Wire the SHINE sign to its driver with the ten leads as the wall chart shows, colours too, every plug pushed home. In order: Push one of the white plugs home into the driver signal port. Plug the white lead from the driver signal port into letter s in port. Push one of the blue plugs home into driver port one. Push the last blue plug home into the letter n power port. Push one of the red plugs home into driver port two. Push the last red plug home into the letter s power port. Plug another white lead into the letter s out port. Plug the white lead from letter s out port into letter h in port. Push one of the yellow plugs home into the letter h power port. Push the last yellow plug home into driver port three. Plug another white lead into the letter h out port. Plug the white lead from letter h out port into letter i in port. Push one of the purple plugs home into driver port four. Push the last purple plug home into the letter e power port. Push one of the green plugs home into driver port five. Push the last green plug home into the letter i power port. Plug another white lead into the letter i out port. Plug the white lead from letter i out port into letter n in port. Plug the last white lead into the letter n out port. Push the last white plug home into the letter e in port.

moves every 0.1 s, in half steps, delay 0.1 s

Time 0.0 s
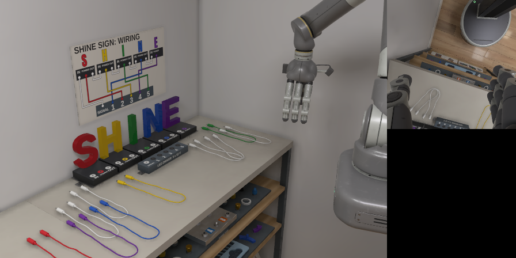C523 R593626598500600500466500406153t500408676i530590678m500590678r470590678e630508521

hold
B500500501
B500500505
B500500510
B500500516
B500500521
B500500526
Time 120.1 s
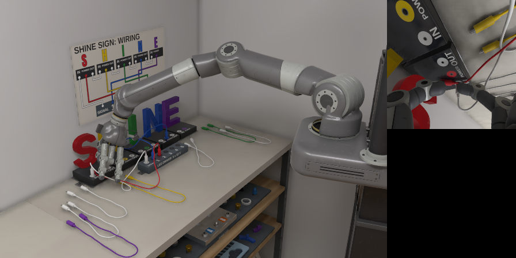C523 R413681598466593488540503408018t500478658i530625657m500520660r470625657e530587601

R494488500505502473500
R499492499504502483500
R501498499
R503500503501500499500
R500500500
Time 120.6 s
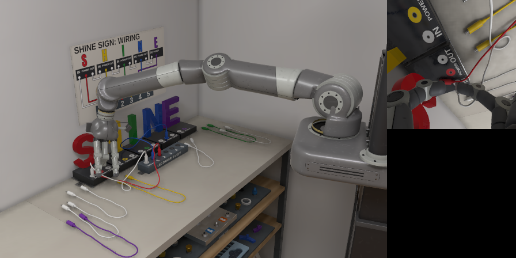C523 R413679598481598492539500408018t500478658i530625657m500520660r470625657e522592591

hold
R499500499t500503500m500496500r500499500e500510503
R497500506t500504500m500495500
R492500510t500504500m500495500r500501499
Rt500504500m500495500
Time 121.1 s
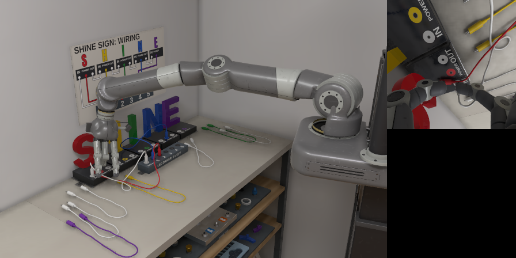C523 R413680598481598492539500408012t500481658i530625657m500516660r470620661e522594590

R497498503t500503500m500495500
R503502500t500503500m500495500r500503497
R504508496t500504500m500495500e500508506
R503512494t500504500m500495500e500512503
R503514494t500505500
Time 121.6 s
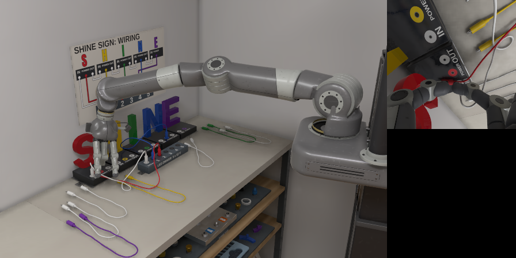C523 R413681598481598492539500408000t500486658i530625657m500509660r470621660e522595590

R503514497t500505500
R501516499t500502498i500497503m500496498r500502498
R500518500t500502498i500494505r500499500
R500516500i500494506m500495497r500498501
R500508500i500495504r500499501
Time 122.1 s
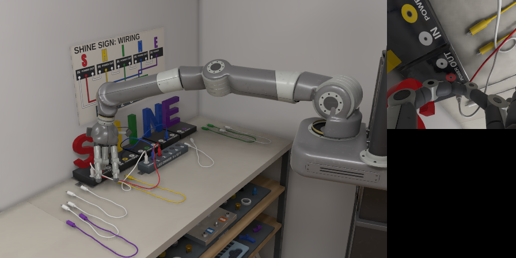C523 R413685598481598492539500408000t500488658i530621660m500508661r470618663e522598590

Ri500495504m500496498r500501499
R500494500i500497502
R500490500t500501499m500497498r500501499
Rr500498501
Rr500496503
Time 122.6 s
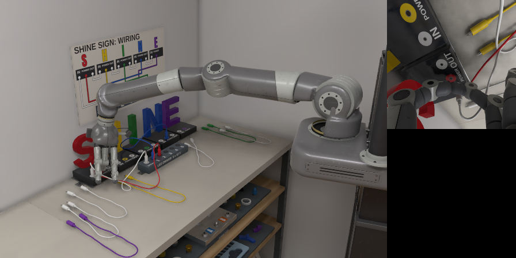C523 R413685598481598492539500408000t500488658i530612667m500508660r470617664e522597590

hold
Rr500496503
R501492499r500498501
R507462502t500498499i500509493m500502499r500502498
R511428506t500491500i500508493m500510500r500509493
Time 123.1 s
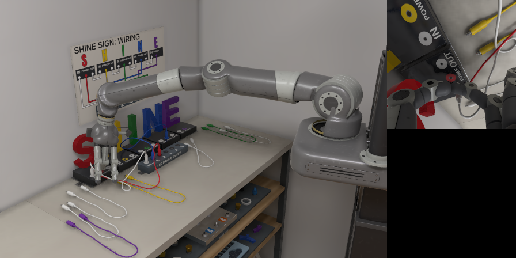C523 R413683597481598492539500408000t500488658i530612668m500507660r470611667e523594592

R515410508t500488500m500515500r500513490
R513416505t500489500i500505496
R507450502i500506495
Rt500497500i500504496
R500502500i500505496
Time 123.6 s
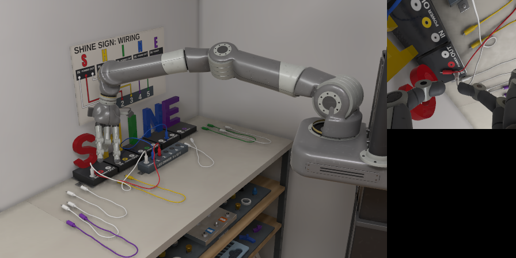C523 R416665599480598492539500408023t500476658i530618663m500522660r470624657e527583596

Ri500508493
R501494501t500501500m500499500
R504474499i500505496e504492507
R509452495501496499500e508486512
R525440488509468492500e507476502
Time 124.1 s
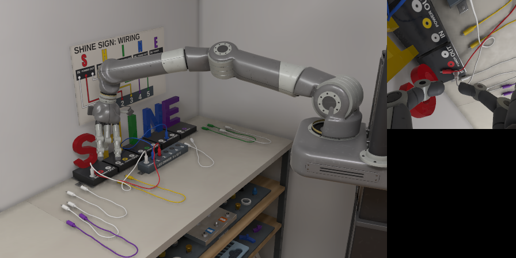C523 R416661598481598492540500408023t500476658i530624657m500522660r470624657e528582597

R542440481516440485500e502468493
R549452477519428480500e499472487
R552468477524424476500e492476480
R546480482527426470500e486486467
R538486485531428469500
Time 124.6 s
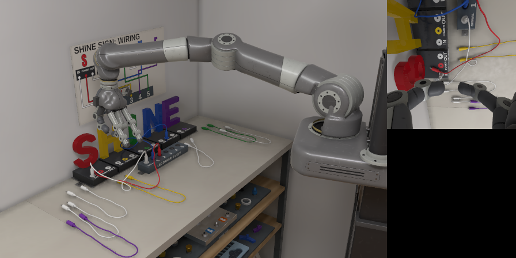C523 R428648594499600504584503446023t500476658i530624657m500522660r470624657e527574594

R522494491535430470500
R504502499540432472500
R477512502546436477500
R452522503552440483500
R426532502557444491500
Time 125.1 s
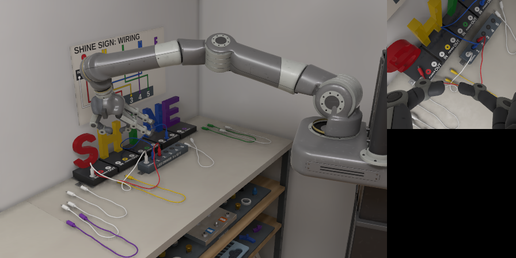C523 R429648594508590543599488506023t500476658i530624657m500522660r470624657e519577579

R412544502559450503500
R418564499557458513500
R435580497550466516500
R460574498531478513500
R483556499512490508500
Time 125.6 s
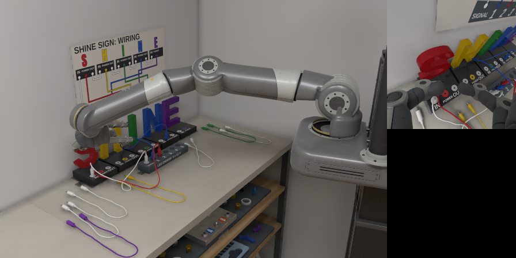C523 R409664595482559579592481535023t500476658i530624657m500522660r470624657e512593564

R497530500
hold
hold
hold
R495524507
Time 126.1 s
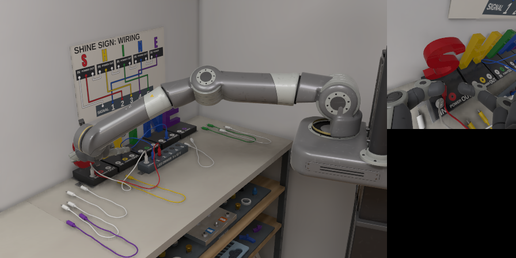C523 R408669595479556580591482537023t500476658i530624657m500522660r470624657e512595564

R492548512
R494556508500500497500
R494550505
R497542503
R498536504
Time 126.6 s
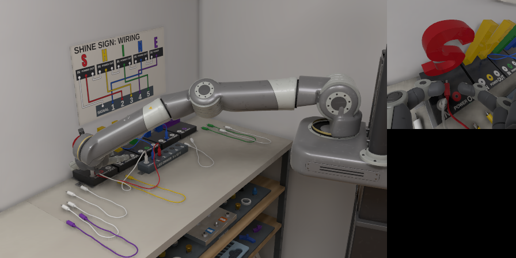C523 R407681597480556580591481537023t500476658i530624657m500522660r470624657e511608557

R498526504
R500520500
R499512499
R500510500
hold
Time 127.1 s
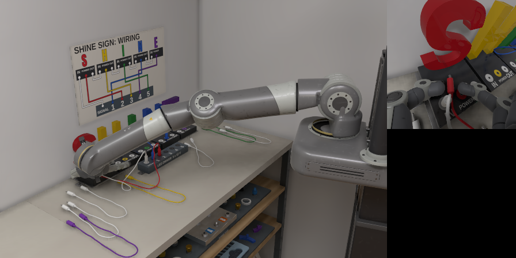C523 R406687598479556580591481537022t500476658i530624657m500522660r470624657e512612555

hold
Rt500503500m500496500
Rt500504500m500495500
Rm500495500
Rt500504500m500495500
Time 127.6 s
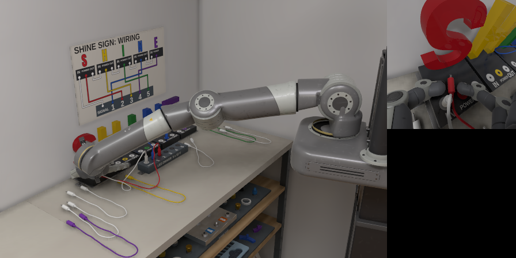C523 R406687598479556580591482537018t500478658i530624657m500519660r470624657e512612555

Rt500504500m500495500
Rt500504500m500495500
Rt500504500m500495500
Rt500504500m500495500
Rt500504500m500500499
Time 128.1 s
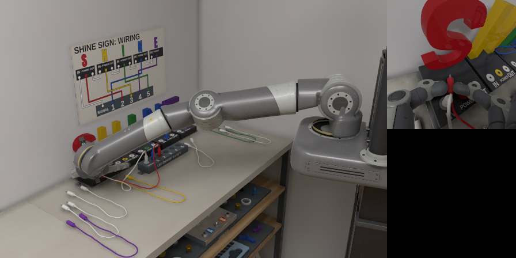C523 R406687597479556580591482537007t500482658i530624657m500512660r470624657e512612555

Rt500504497m500493496
Rt500512492i500496503m500479486r500497503
Rt500520486i500493506m500467475r500493506
Rt500523483i500493506m500464470r500492507
Rt500525482i500492506m500463469r500492506
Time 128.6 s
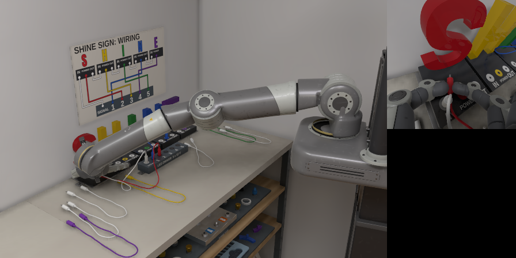C523 R406687598479556580591482537005t500483659i530620661m500511660r470620661e512612555

Ri500492506r500492506
Ri500492506r500492506
Ri500492505r500492505
Ri500508494r500509493
Ri500516487r500514489
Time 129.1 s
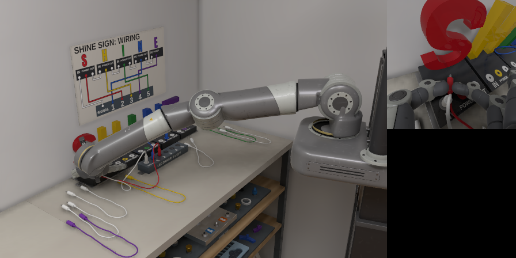C523 R406687598479556580591481537005t500483659i530608670m500511660r470608670e512612555

Ri500517486r500516487
hold
Rr500504496
hold
hold
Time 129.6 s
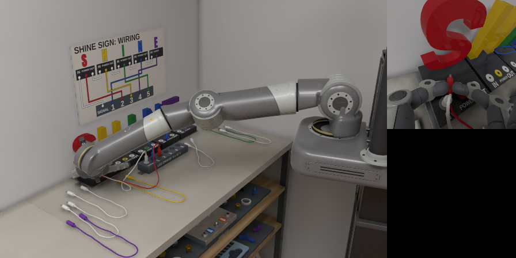C523 R406687598479556580591481537005t500483659i530626655m500511660r470623659e512612555

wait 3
R501494501
R503480500
R500460500
R500446497
R503440494
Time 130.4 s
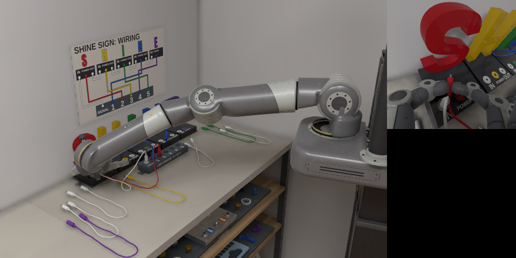C523 R406681598479556580591481537005t500483659i530626655m500510660r470623659e511605559

R505438493
R503444494
R502454496
R501474499
hold
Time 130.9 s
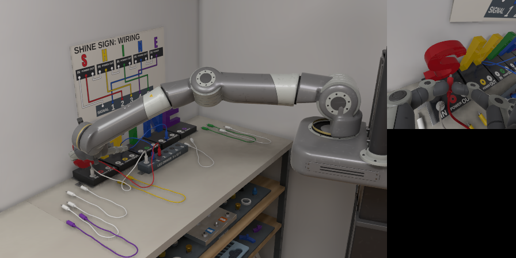C523 R407667596479556580591481537004t500483660i530626655m500510660r470623659e512594563

R500498500500500500500
hold
R500494500
R501472501e504488513
R510444502496502498500
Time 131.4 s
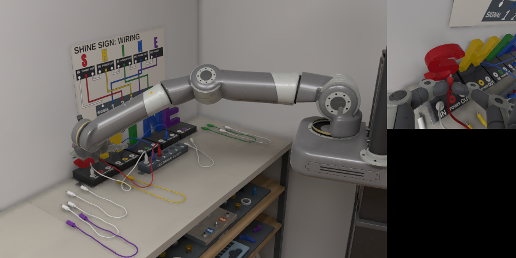C523 R407664596479556580591481537004t500483660i530626655m500510660r470623659e512593564

R539424505471514492500
R569416505445526485500
R589422503431536484500
R595440494426542487500
R581456488425548495500
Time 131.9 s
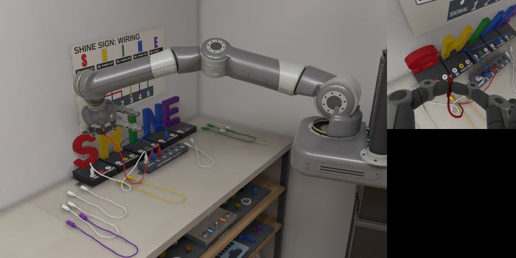C523 R423646596499585553596486524004t500483660i530626655m500510660r470623659e518577577

R559470487426554505500
R524482491430558515500
R489492499435562521500e538526565
R454506512442566528500e531556564
R429518526449570533500e530560557
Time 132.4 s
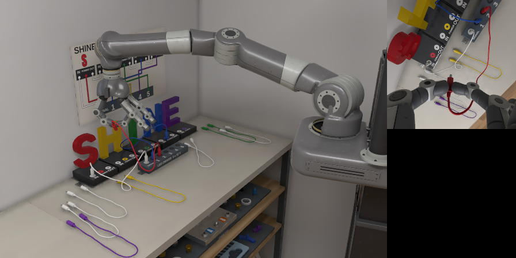C523 R429641593493599487595503470004t500483660i530626655m500510660r470623659e532575601

R423528538457574536500e537550558
R429538538466576537500e551554567
R455552528472574531500e565554574
R479564516478572526500e575536570
R495584507483556520500
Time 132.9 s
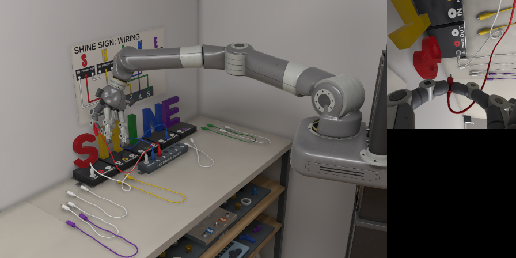C523 R413653601452585478552507415004t500483660i530626655m500510660r470623659e545588617

R503606500490530512500
R503606500
R500580500499502501500
R504554496
R509540486
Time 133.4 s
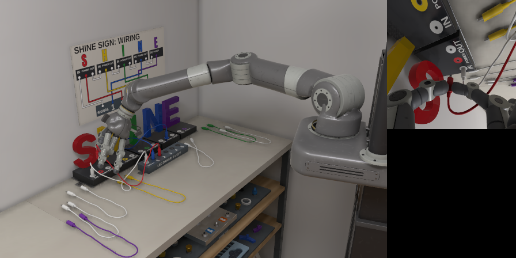C523 R413675600445582481539506408004t500483660i530626655m500510660r470623659e547598620

R509530483
R508518488
R505506493
hold
hold
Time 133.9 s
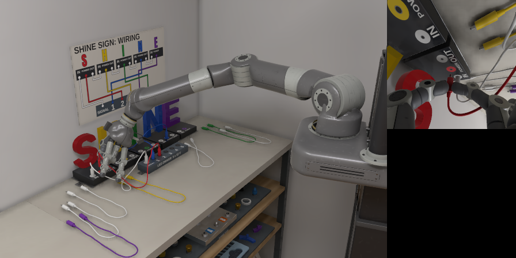C523 R415680598445581482539506408004t500483660i530626655m500510660r470623659e548598620

R500502500
R501506501
R501512501503500500500
R501514501
R500512500
R500510500
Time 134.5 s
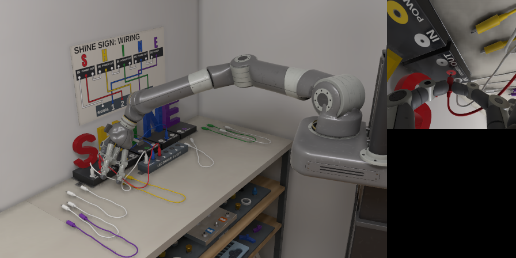C523 R415683598445582483539507408004t500483660i530626655m500510660r470623659e548600620

R500510500e500514500
R500510500
R500512500
hold
hold
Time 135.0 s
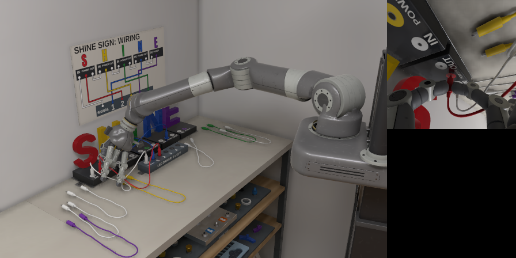C523 R415684598445581482539507408004t500483660i530626655m500510660r470623659e548601620

hold
R501506501
R500504500
R500504500
hold
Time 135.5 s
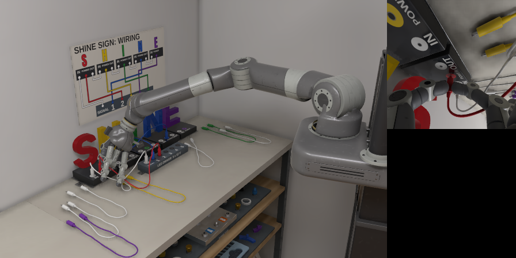C523 R415684598445581482539507408004t500483660i530626655m500510660r470623659e548601620

hold
Rt500514491m500479486r500502498
Rt500500499m500499500r500501500
Rt500498500m500501500
Rt500497500m500503500
Rt500496500m500504500r500500501
Rt500493500m500509500
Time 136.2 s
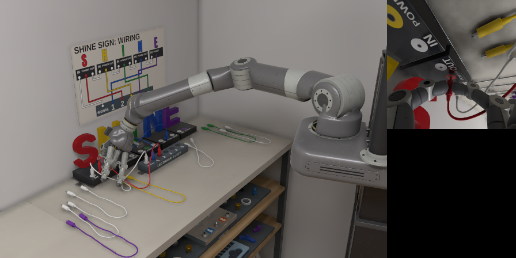C523 R415685598445582483539507408008t500481659i530626655m500511660r470623659e548602620

Rt500497499i500499501m500507500r500501499
Rt500499499
Rt500501499i500499502r500503497
Rr500504496
Rr500505496
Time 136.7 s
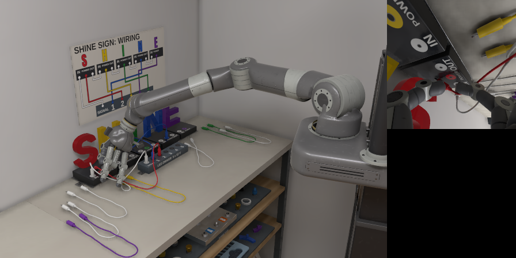C523 R415685598445582483539507408019t500477658i530626656m500519660r470621661e548602620

R500498500t500501500
hold
Rr500501499
R497494500503500489500
R493486501509498468500
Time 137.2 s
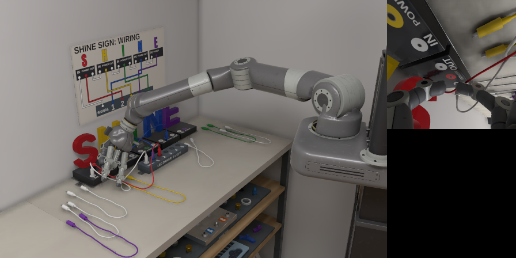C523 R415685598446582483539507408018t500478658i530625657m500519660r470625657e546601618

R489480499510496458500
R490480495510496464500
R493484498509496468500
R494484500507498472500
R496492496506500483500
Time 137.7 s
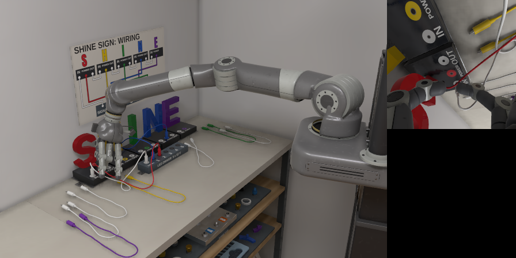C523 R413680598475596488544501410018t500478658i530625657m500519660r470625657e526598597

R499498499503500494500
hold
hold
R500472497t500497500m500503500
R504440496501494499500t500496500
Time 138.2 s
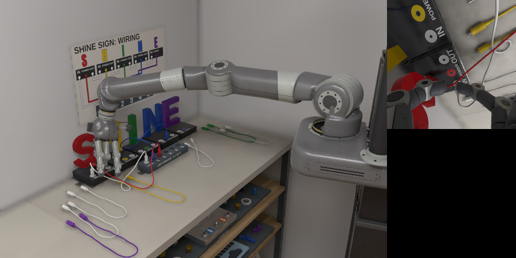C523 R413679598480597490544500410017t500479658i530625657m500519660r470625657e525597595

R520416490510464493500m500502500
R535414479518432487500
R542424472522418480500t500499500
R547438471524416476500t500501500
R542448475527416473500t500501500
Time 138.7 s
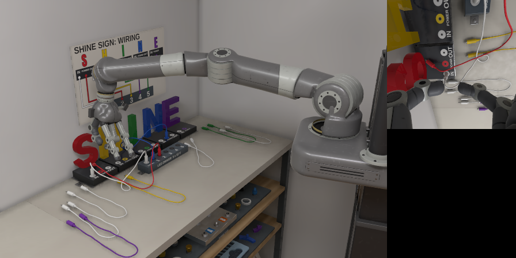C523 R421658593493600497582504443023t500475658i530625657m500522660r470625657e524585593

R531456480530416473500
R506468483535418476500e473492446
R482480489542420481500e469504442
R445504493547426492500
R421530496551434505500
